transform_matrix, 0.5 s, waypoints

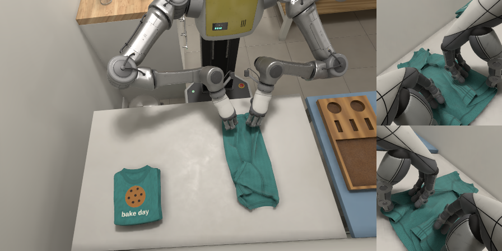R 502 -51 37, -3 10 -99, 95 30 0, 41, tips 14 22 134, 25 79 135, 7 79 135, -11 80 132. L 503 45 39, -3 -10 -99, -96 29 0, 41, tips 14 -23 134, 24 -79 135, 7 -79 135, -11 -80 131. Base. Camera 964 -202 938, -45 -4 -89, 8 99 -8
right matrix: -0.298 0.954 -0.030 0.502 0.949 0.299 0.100 -0.051 0.104 0.001 -0.995 0.037; gripper: 0.041; thumb: 0.014 0.022 0.134; index: 0.025 0.079 0.135; middle: 0.007 0.079 0.135; ring: -0.011 0.080 0.132
left matrix: -0.293 -0.956 -0.031 0.503 -0.950 0.295 -0.103 0.045 0.107 -0.001 -0.994 0.039; gripper: 0.041; thumb: 0.014 -0.023 0.134; index: 0.024 -0.079 0.135; middle: 0.007 -0.079 0.135; ring: -0.011 -0.080 0.131
base: 0.000 0.000 0.000

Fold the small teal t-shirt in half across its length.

right matrix: -0.259 0.965 -0.027 0.504 0.960 0.261 0.101 -0.049 0.105 0.000 -0.995 0.020; gripper: 0.040
left matrix: -0.256 -0.966 -0.029 0.504 -0.961 0.258 -0.103 0.038 0.107 0.001 -0.994 0.023; gripper: 0.040; index: 0.024 -0.080 0.135
